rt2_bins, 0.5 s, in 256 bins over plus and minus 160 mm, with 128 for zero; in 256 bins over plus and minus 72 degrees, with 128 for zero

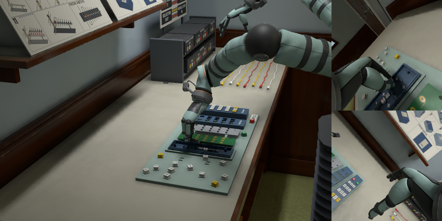R 517 -136 1095, 0 0 -100, 100 0 0, 81, tips 13 -10 103, 18 89 104, 3 90 105. L 593 249 852, 7 -1 -100, -19 -98 0, 1, tips 13 -29 105, 13 -48 106, 6 -37 59. Base. Camera 284 1441 1429, 28 -89 -37, -96 -30 -2

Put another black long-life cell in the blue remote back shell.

0 128 127 128 128 128 128 0 128 128 128 128 128 128 128 128 128 132 125 129 128 128 142 253 128 128 128 128 128 128 128 128 128 128 128 128
